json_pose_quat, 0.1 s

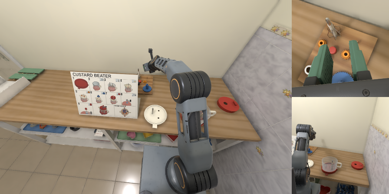R 696 221 186, 67 42 -61, 53 -85 0, 28. Base. Camera 17 173 627, 65 5 -76, 8 -100 0
{"arm": {"position": [0.696, 0.221, 0.186], "rotation": [0.122, -0.863, -0.245, -0.423], "gripper": 0.028}, "base": [0.000, 0.000, 0.000]}

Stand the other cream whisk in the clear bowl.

{"arm": {"position": [0.738, 0.266, 0.178], "rotation": [0.120, -0.861, -0.237, -0.433]}}
